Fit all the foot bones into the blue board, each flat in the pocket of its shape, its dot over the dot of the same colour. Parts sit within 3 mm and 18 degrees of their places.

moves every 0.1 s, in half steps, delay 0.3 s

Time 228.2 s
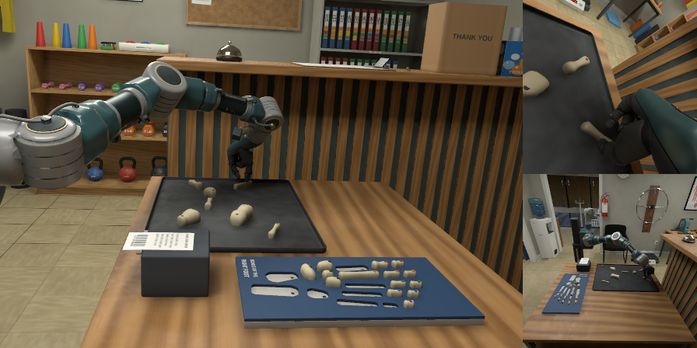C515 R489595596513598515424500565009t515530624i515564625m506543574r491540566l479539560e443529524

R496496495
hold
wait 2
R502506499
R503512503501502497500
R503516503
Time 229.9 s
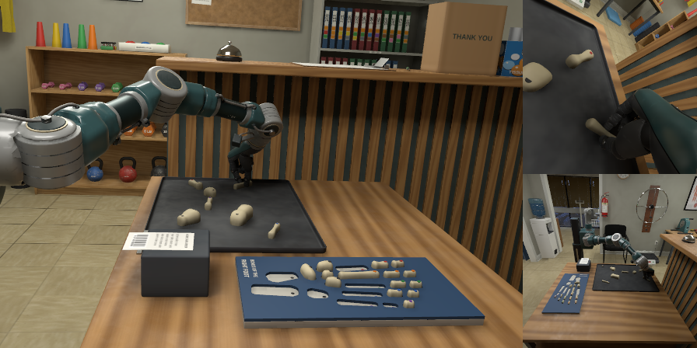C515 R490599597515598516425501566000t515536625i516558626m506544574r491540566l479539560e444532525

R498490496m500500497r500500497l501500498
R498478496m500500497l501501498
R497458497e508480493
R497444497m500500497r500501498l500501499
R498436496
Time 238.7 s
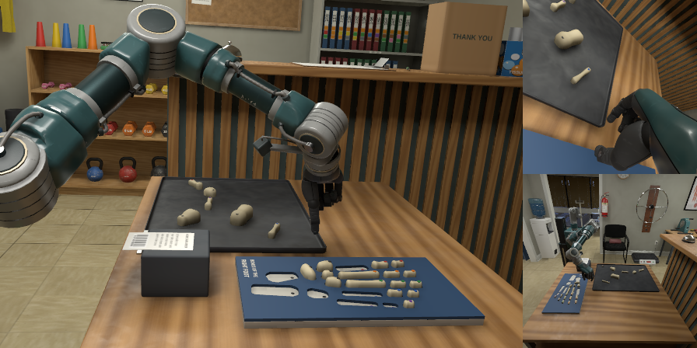C515 R526584484510599498512501599024t515519625i515574625m506543574r490541565l479539560e445504472

R421500618503518503500e414526526
R421500618503520503500e418530522
R421498618503520503500e426536519
R423500618502518504500e443522508
R423500618502518504500e467500498
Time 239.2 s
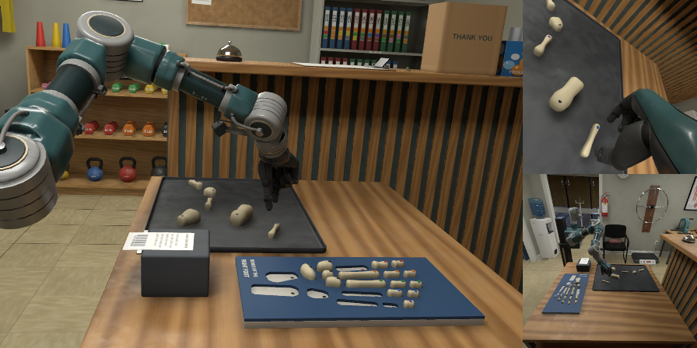C515 R505585515506600497528501596024t515519625i515574625m506543574r490540566l479539560e421509479

R423498618503520503500e483492494
R420496617505520502500e487504501
R424496615505518502500e493522509
R428500609503518503500e499538518
R441510589503516501500e506542519
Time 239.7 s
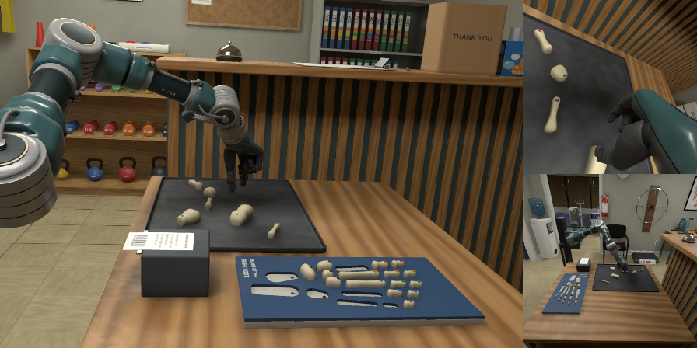C515 R485585547502600498544501590024t515519625i515574625m506543574r490540566l479539560e411511479

R455520566503512501500e509540516
R474526537e514530514
R486530514503504501500e512524513
R496528502
R497522499
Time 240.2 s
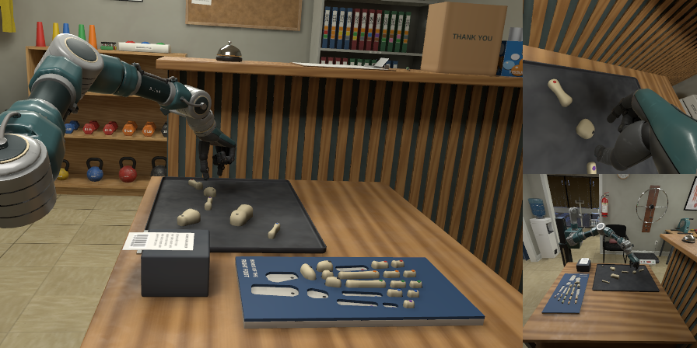C515 R470588571501600499555500583024t515519625i515574625m506543574r490540566l479539560e412520483

hold
R498502496
hold
hold
R500504500498502501500
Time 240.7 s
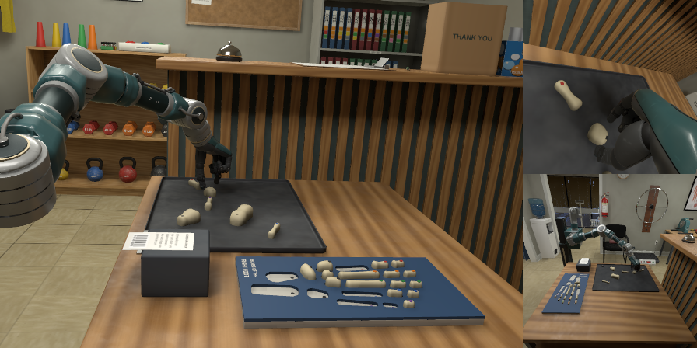C515 R469593572501600500557500582024t515519625i515574625m506543574r490540566l479539560e412522484

R503512501499506503500
R504518500
R501520497t500504500i500498500
R498514496t500506500i500496500
R497510497t500506500
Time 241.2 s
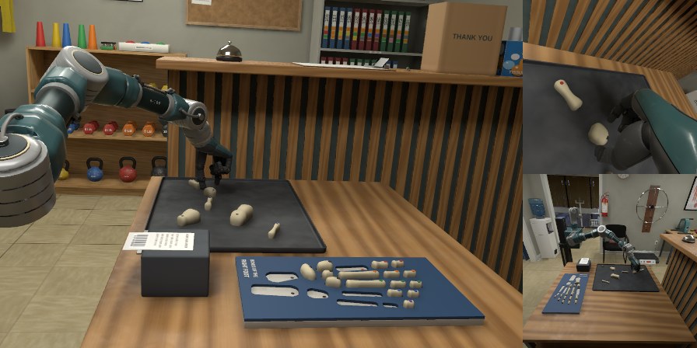C515 R470596572499600500559501581024t515519625i515574625m506543574r490540566l479539560e412524485

Rt500505500i500496500
Rt500505500i500496500
Rt499500500i500496500
Rt500501499i499500500
Rt500506498i500496499m500500498r500501499l500500499
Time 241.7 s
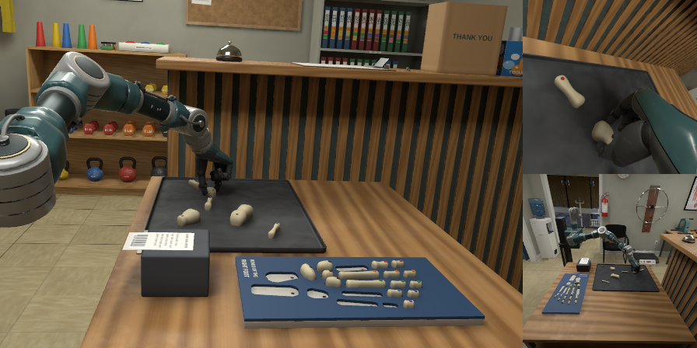C515 R469598572499600500559501581015t515526625i515570625m506543574r490540566l479539560e412526485

Ri500497499m500500497r500500497l501501498
Rt500505499m500500497l501500497
Ri501496499m500500497r500500497
R501500497m500500497l500500498
Rt501503500
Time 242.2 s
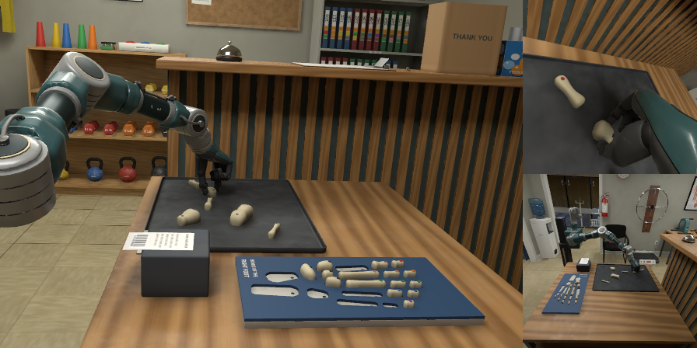C515 R469598572499600500559501581013t515528624i515569625m507543572r490540564l479539558e412526485

R500498496r499501499l500501499
hold
hold
hold
R499490498
